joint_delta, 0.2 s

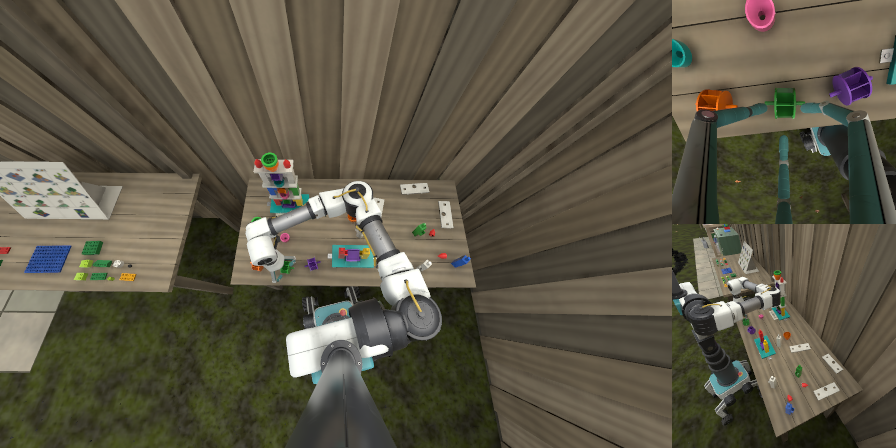R joints 87 -1 -97 98 -99 85 60, 339 175 84, 0 -1 -100, -78 -63 1, 59, tips 0 -36 200, 31 18 199, -31 18 200. Torso joints 282. Base. Camera 113 -15 1081, 35 -8 -93, -23 -97 0

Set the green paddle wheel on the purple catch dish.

R484505485499480482498498t500502500i498499500m502499500 B500500500
